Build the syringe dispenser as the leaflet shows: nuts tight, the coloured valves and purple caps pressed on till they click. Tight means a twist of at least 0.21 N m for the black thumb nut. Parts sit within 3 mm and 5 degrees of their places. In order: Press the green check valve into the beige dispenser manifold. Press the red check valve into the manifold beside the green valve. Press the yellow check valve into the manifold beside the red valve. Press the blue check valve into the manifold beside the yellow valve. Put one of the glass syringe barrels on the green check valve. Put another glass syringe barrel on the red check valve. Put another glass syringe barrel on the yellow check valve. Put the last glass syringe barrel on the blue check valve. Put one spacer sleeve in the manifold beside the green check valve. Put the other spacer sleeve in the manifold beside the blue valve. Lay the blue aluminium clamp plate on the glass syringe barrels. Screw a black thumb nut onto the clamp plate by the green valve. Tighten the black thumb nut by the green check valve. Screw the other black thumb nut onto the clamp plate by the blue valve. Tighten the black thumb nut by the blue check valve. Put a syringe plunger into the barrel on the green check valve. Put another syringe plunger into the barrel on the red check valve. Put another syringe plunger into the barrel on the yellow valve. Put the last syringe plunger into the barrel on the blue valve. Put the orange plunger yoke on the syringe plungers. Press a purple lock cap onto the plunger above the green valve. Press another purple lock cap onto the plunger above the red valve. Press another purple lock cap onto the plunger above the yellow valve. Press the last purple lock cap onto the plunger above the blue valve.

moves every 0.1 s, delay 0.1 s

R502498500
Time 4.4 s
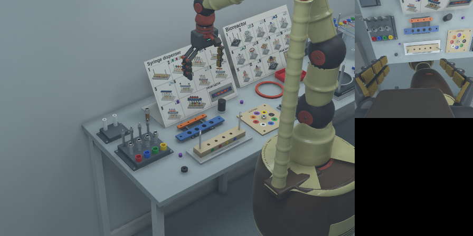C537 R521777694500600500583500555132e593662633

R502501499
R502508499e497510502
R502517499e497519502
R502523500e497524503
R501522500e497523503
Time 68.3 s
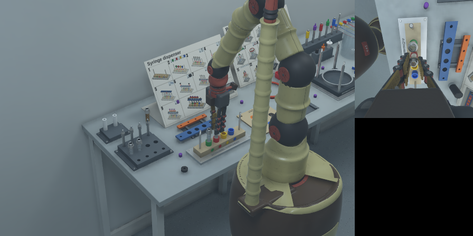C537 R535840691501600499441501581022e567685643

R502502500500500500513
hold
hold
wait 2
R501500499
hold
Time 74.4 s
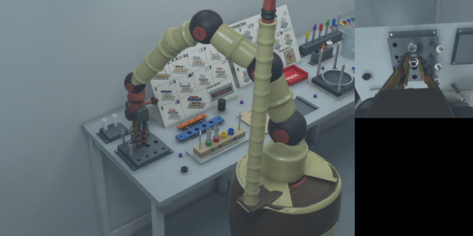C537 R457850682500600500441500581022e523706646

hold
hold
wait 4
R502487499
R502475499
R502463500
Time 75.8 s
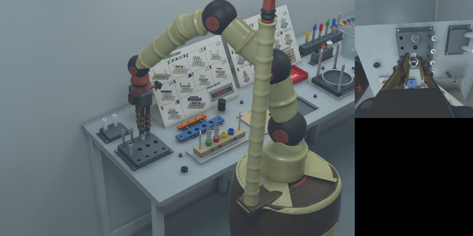C537 R465829683499600500441499581022e538692641

R557488510
R557489511
R557490510
R557490511
R557490511
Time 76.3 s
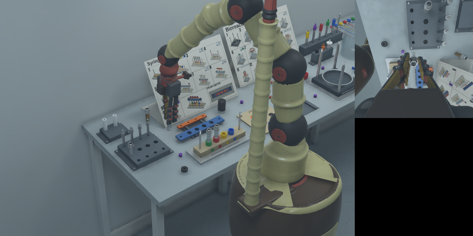C537 R494823688499600500441499581022e557683638

R558490511
R558490511
R558490511
R557491511
R556494511
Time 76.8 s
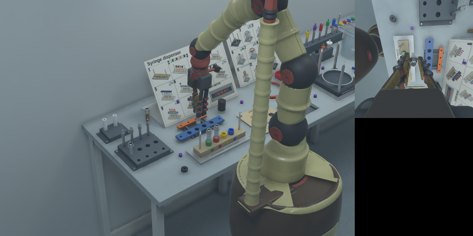C537 R523819693499600500441499581022e572678632

R551504510
R543515508
R528528505
R514535503500500499500
R505534500
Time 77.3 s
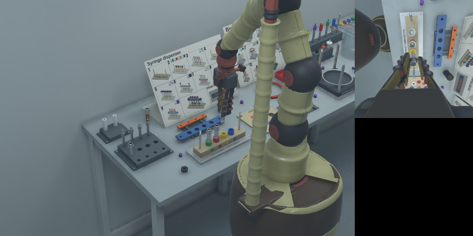C537 R543826697499600500441500581022e575680637

R502525499
R501512499
hold
hold
R501503499501500500500
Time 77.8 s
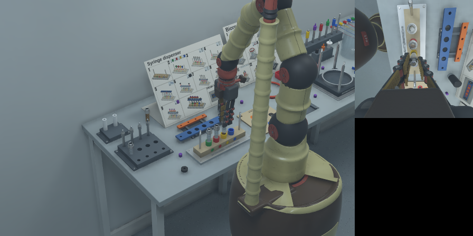C537 R544836697500600500441500581022e573683641

R500509499
R500512499
R500511500
R501507499
hold
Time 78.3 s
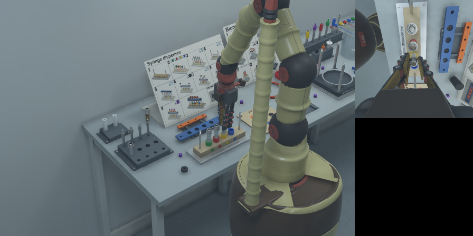C537 R544840697500600500441500581022e571685645

hold
R502501499500500500513
hold
hold
hold
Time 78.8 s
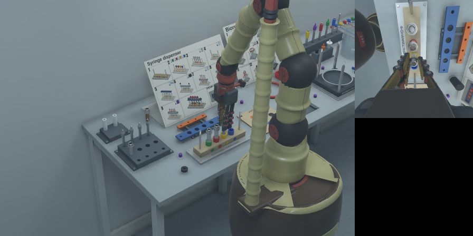C537 R544840697500600501441499581024e571685645

hold
hold
hold
hold
hold
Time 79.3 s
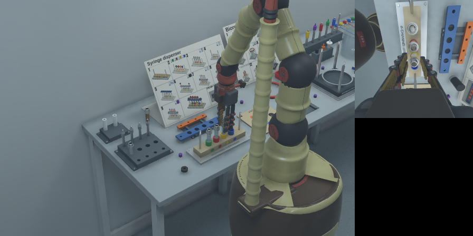C537 R544841697500600501441499581035e571685645

hold
R501487500
R500474500
R494466499
R487469495
R471478492
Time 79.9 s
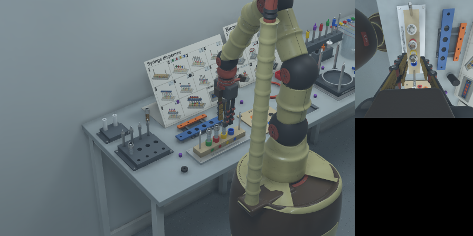C537 R542831697500600501441499581035e574681637

R456489489
R447498488
R445502487
R445503486
R445503485
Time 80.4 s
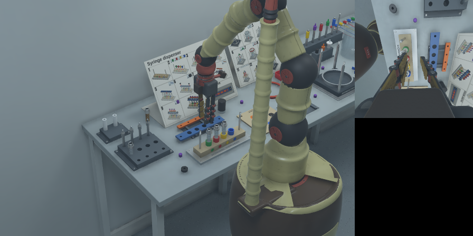C537 R518828692501600501441500581035e563682637

R446503485
R446503486
R445503486
R444504486
R445504486
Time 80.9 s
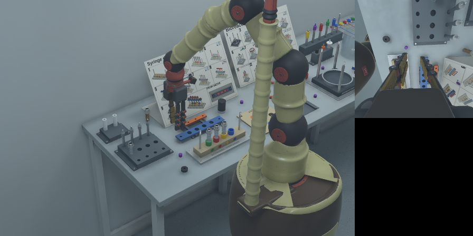C537 R489830685501600501441500581035e547688639

R445503487
R445503487
R446504487
R450510487
R456515489
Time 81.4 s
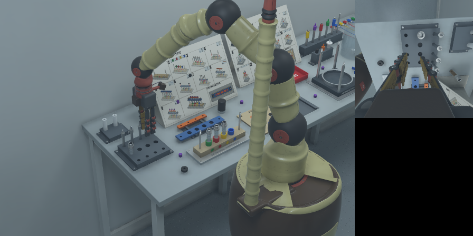C537 R460832678501600501441500581035e530697640

R472519492
R487518496
R498511499
hold
hold
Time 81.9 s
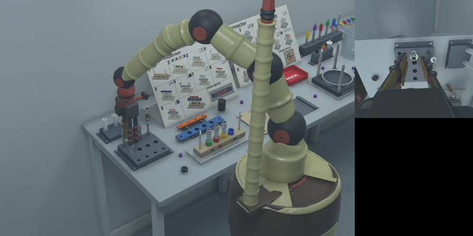C537 R449840675500600500441500581035e522703641

hold
hold
hold
R501499500
hold
hold
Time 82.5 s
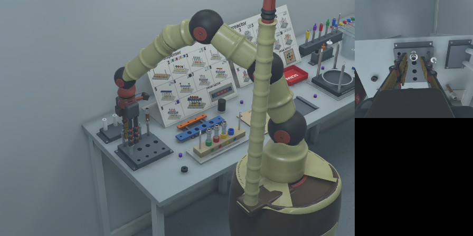C537 R449840675500600500441500581035e522703641

hold
R501505499
R502512499
R502517499
R501515500
R501512500
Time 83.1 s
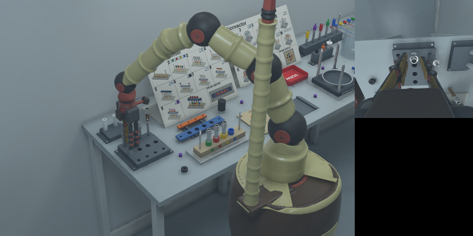C537 R449847675500600500441500581035e520707642

R502509500
R502504500
hold
hold
R502498499500500500465
hold
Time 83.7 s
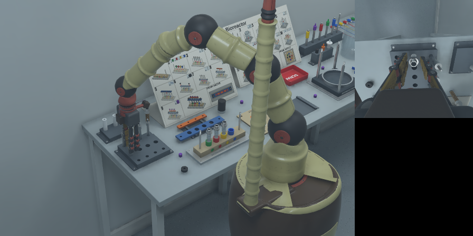C537 R449850675500600500441500581035e519708643

hold
R501498500
hold
hold
hold
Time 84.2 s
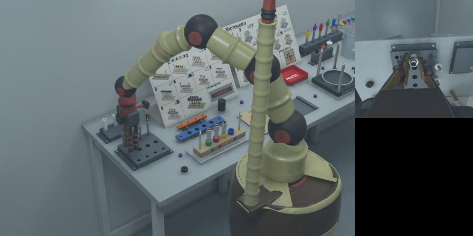C537 R449850675500600500441500581023e519708643

hold
hold
hold
hold
hold
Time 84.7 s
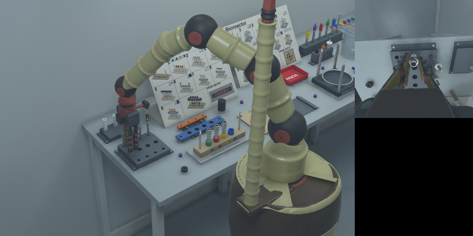C537 R449850675500600500441500581022e519708643

hold
hold
hold
R502497499
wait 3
R501488500
R502477500
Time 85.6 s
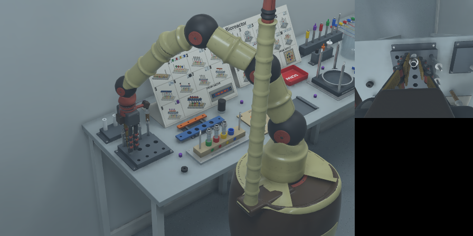C537 R449849675500600500441500581022e519707642

R507465502
R516461503
R527461508
R539467510
R547474513
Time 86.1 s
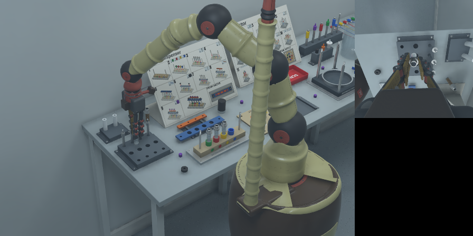C537 R459831678499600501441499581022e532695640

R551479514
R552483514
R553484514
R553485514
R553484514
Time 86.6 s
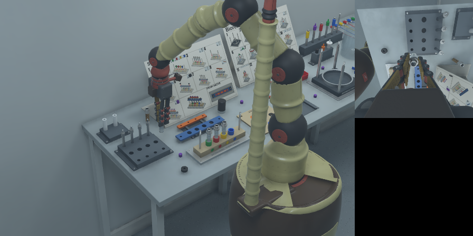C537 R485823685499600500441499581022e551685637

R553484514
R553484514
R553485514
R553485514
R553485515
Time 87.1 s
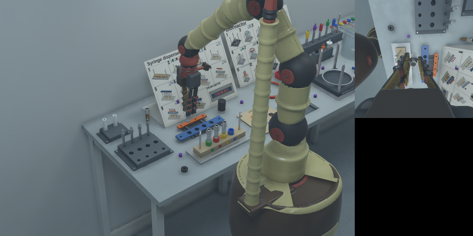C537 R512815692499600500441499581022e568679633

R553485515
R553488515
R553493515
R553502514
R549510513
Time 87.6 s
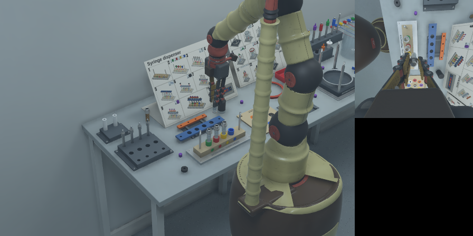C537 R539811699499600500441499581022e579676628

R540522510
R530531508
R518541504
R508543502
R503536500
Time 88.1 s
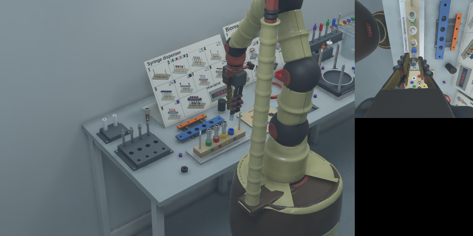C537 R552829703500600500441500581022e577681639

R501524499
R501511498
hold
hold
hold
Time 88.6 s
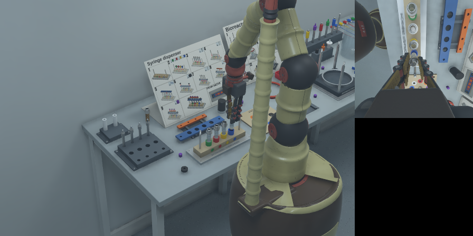C537 R552835703500600501441499581022e576683643

hold
hold
R500499500
hold
hold
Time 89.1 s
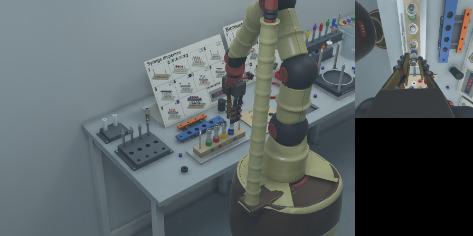C537 R552835703500600501441500581022e576684643

R501499499
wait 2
R501504500
R500509500
R500512499
R500511500
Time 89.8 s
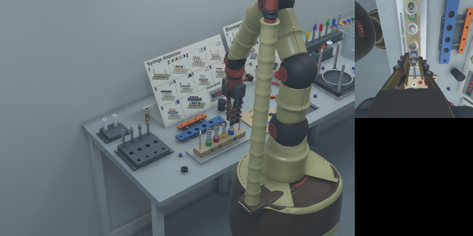C537 R552839703500600500441500581022e574685646

R501506499
hold
hold
R501502499500500500513
hold
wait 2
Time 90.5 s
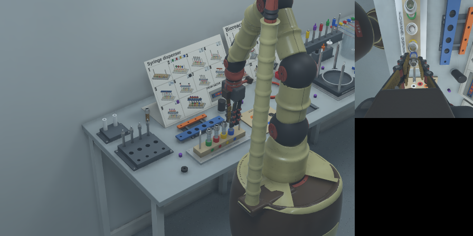C537 R552840703500600501441499581022e574686647

hold
hold
hold
hold
hold
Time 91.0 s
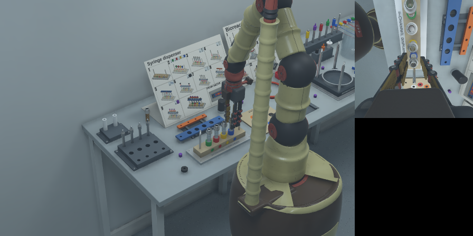C537 R552841703500600501441499581035e574686647

hold
hold
R501487500
R500476500500500500495
R496467500
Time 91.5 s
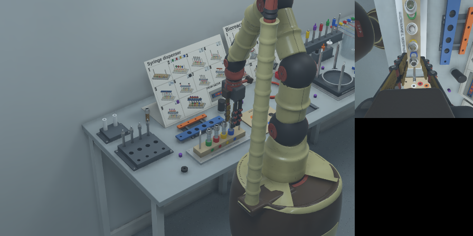C537 R552837703500600501441499581035e575684644

R489469501
R474476504
R460487507
R450496509
R447501509
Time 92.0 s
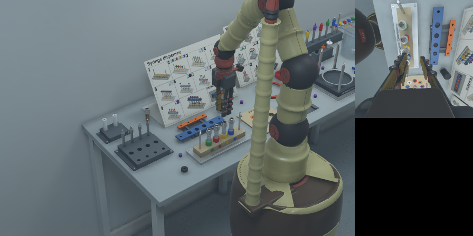C537 R536827706501600501441500581031e571683642

R446502508
R447502507
R447502508
R447503508
R447503509
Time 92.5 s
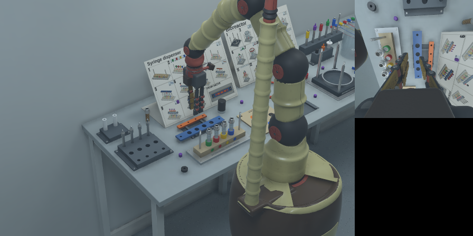C537 R508829711501600501441500581030e556689650

R447503509
R447502509
R447502509
R447502508
R447503508
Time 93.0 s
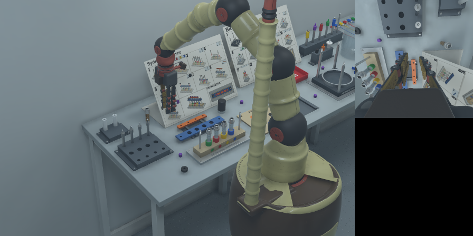C537 R480831716501600500441500581030e540698657

R448502509
R448502509
R447502509
R447503509500500502500
R448503509
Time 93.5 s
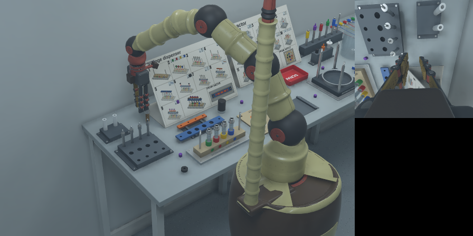C537 R452833720501600500441501581030e523712663

R449504509
R453509508
R460514506
R475517504
R489516502
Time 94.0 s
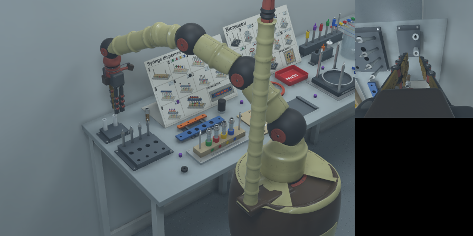C537 R429839724501600500441501581030e509731667

R499509501
R502502500
hold
hold
hold
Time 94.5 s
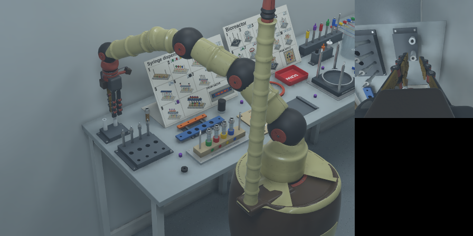C537 R429842725500600500441500581030e509732667

hold
hold
R503497499
hold
hold
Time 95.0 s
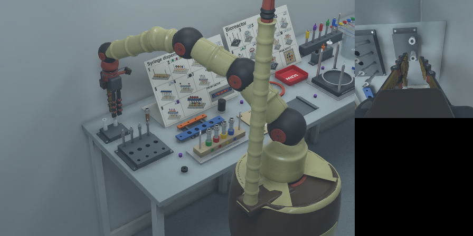C537 R429842725500600500441500581030e509732667

hold
R501506499
R501514497
R502517497
R502512499
R502505500
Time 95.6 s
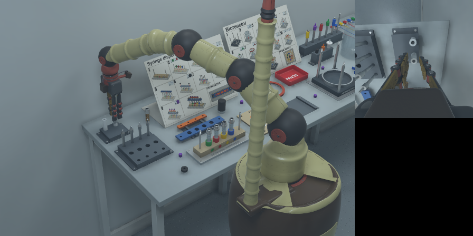C537 R429848724500600500441500581030e508735668

hold
R502498499
R502498499500500500470
hold
hold
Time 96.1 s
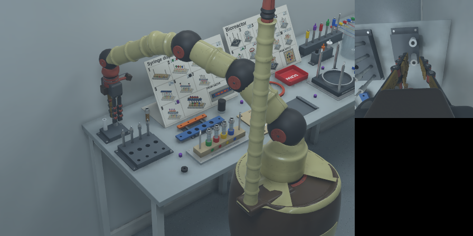C537 R429849724500600500441500581030e508735668

hold
hold
hold
hold
hold
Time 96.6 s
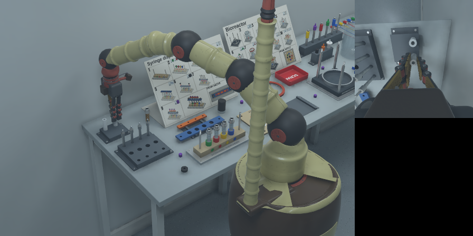C537 R429849724500600500441500581016e508735668

hold
hold
hold
hold
R501488500
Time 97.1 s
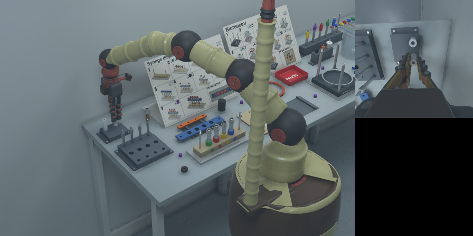C537 R429849724500600500441500581015e508735668

R502476499
R505462498
R511457495
R521455491
R531458485
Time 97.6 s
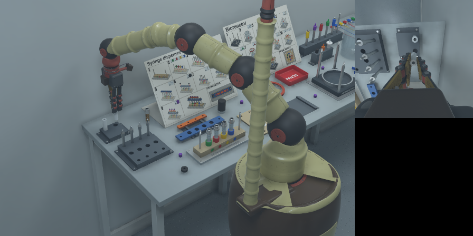C537 R433832722499600501441499581015e513723664

R540465481
R546472478
R549480476
R550484475
R551488475
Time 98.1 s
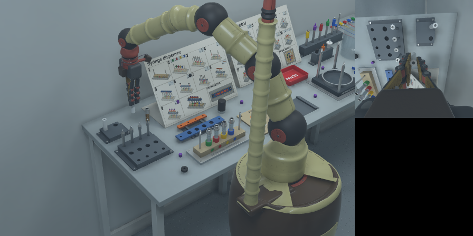C537 R455819711499600501441498581015e531701654

R552490475
R552491475
R552491475
R552491475
R552491475
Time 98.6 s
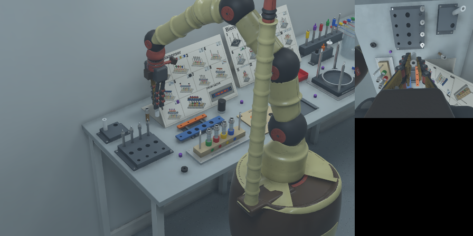C537 R481815698499600501441499581015e549687642

R552491475
R552491475
R552491475
R551492476
R547497477
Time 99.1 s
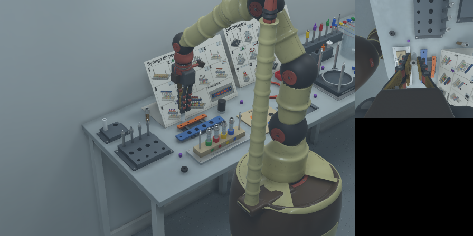C537 R507811685499600501441499581015e569678628

R541505480
R528512487
R515515494
R505510498
hold
